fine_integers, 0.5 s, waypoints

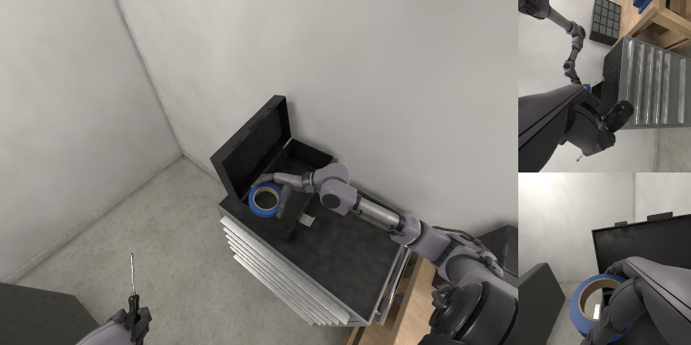R 455 -284 1182, 9 70 -71, 100 -6 6, 96, tips 16 -15 122, 26 109 121, 5 109 122, -17 115 116, -42 110 98. L 414 162 1200, 56 -31 -77, 39 92 -8, 20, tips 15 -30 124, 22 -65 125, 5 -64 125, -12 -43 56, -28 -40 51. Base. Head -40 54. Camera 215 -47 1804, 44 -38 -81, -65 -76 0
45501,-28402,118172,-18233,-17584,-8133,9600,1610,-1534,12166,2630,10859,12144,500,10896,12246,-1705,11525,11589,-4154,11016,9765,41381,16188,120038,4600,24309,-2755,1959,1539,-2989,12403,2205,-6488,12530,500,-6409,12478,-1179,-4302,5588,-2770,-3994,5078,0,0,0,-7059,9501

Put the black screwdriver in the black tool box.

52356,-41268,116394,-24015,-13338,-6827,9364,1663,-135,12578,2535,10110,12362,500,10044,12361,-1754,11504,11595,-4190,11031,9770,41403,16194,120068,4603,24312,-2754,501,1655,-4546,11963,2110,-5543,12251,500,-5685,12208,-1170,-4310,5590,-2740,-3966,5124,-14,6,-1,-7056,9500
